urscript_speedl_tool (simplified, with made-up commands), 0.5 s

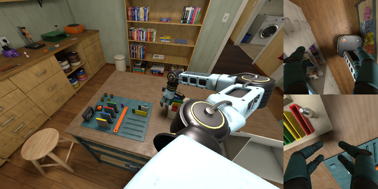R 166 556 477, -8 99 -7, -61 -10 -78, 34, tips 19 -25 131, 19 25 131, -19 25 131, -19 -25 131. L -409 430 -232, 0 100 0, 58 0 82, 112, tips 19 66 131, 19 -66 131, -19 -66 131, -19 66 131. Base. Head -55 44. Camera 661, 0 70 72, 100 0 0

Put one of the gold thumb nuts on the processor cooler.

right: speedl(in_tool([-0.005, 0.004, 0.005, 0.00, 0.00, -0.02]), a=5)
right: rq_move(178)
right: set_thumb([0.000, 0.000, 0.000])
right: set_index([0.000, 0.000, 0.000])
right: set_middle([0.000, 0.000, 0.000])
right: set_ring([0.000, 0.000, 0.000])
left: speedl(in_tool([0.000, 0.000, 0.000, 0.00, 0.00, 0.00]), a=5)
left: rq_move(0)
left: set_thumb([0.000, 0.000, 0.000])
left: set_index([0.000, 0.000, 0.000])
left: set_middle([0.000, 0.000, 0.000])
left: set_ring([0.000, 0.000, 0.000])
set_base([0.000, 0.000, 0.000])
set_head([0.00, 0.00])
